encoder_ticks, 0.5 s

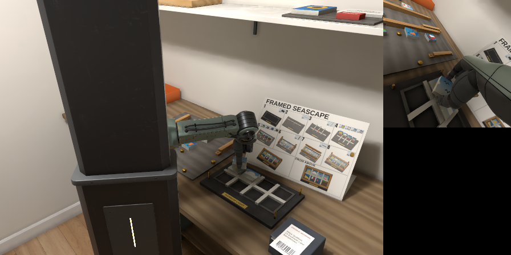R joints 87 -2 95 35 -82 -73, 220 -383 87, 0 0 -100, 96 -27 0, 33, tips 19 20 149, 19 90 150, 8 54 76, -13 51 67. Torso joints 826. Base. Camera -776 -137 782, 88 -5 -47, -7 -100 -3
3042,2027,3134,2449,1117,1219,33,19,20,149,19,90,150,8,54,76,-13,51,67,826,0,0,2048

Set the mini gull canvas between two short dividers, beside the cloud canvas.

3113,2039,3118,2403,1218,1361,17,20,31,147,20,80,149,8,53,77,-13,51,67,826,0,0,2048
